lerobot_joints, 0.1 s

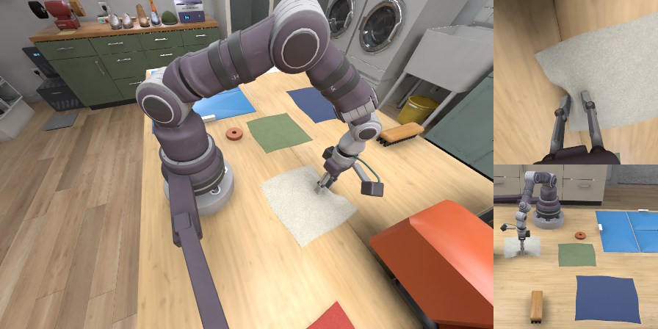R joints 28 59 12 79 14 42 53, 294 -121 20, 0 0 -100, -99 -11 0, 20. Camera 27 -268 382, 22 60 -77, 94 -35 0
{"j1.pos": 28.1, "j2.pos": 58.7, "j3.pos": 12.1, "j4.pos": 79.4, "j5.pos": 14.0, "j6.pos": 41.5, "j7.pos": 52.8, "grip.pos": 21}

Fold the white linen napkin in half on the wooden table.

{"j1.pos": 36.2, "j2.pos": 50.0, "j3.pos": 15.5, "j4.pos": 95.3, "j5.pos": 7.9, "j6.pos": 28.1, "j7.pos": 52.8, "grip.pos": 0}
